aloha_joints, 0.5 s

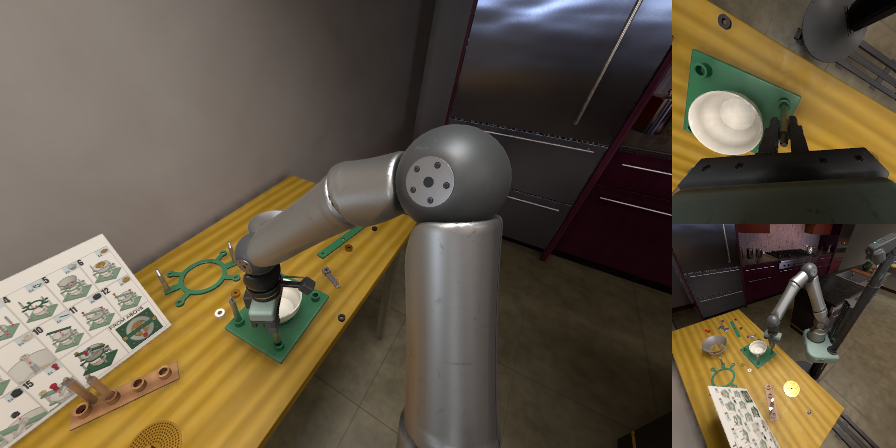R joints 22 25 54 123 -29 46 -24, 412 165 115, 0 0 -100, -96 27 0, 14. Torso joints 539. Base. Camera 15 127 702, 75 -21 -62, -26 -96 0
[0.387, 0.436, 0.950, 2.140, -0.499, 0.804, -0.416, 0.13, 0.539, 0.000, 0.000, 0.000]

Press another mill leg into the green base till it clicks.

[0.335, 0.481, 0.891, 2.161, -0.559, 0.746, -0.366, 0.00, 0.539, 0.000, 0.000, 0.000]
